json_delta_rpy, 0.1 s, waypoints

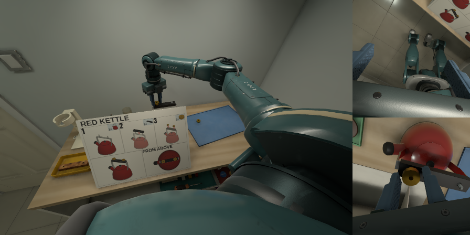R 586 -254 196, 0 1 -100, 13 -99 -1, 34. L 357 215 499, 0 0 -100, 0 -100 0, 110. Base. Head -34 43. Camera 98 -47 568, 60 -41 -68, -57 -82 0

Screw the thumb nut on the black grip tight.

{"right": {"position": {"x": 0.5, "y": 0.0, "z": 0.0}, "rotation": {"roll": 0.0, "pitch": 0.0, "yaw": 3.7}, "grip": 0.19}, "base": {"forward": -0.5, "left": 1.0, "turn_left": 0.0}, "head": {"pan": 0.3, "tilt": -0.2}}
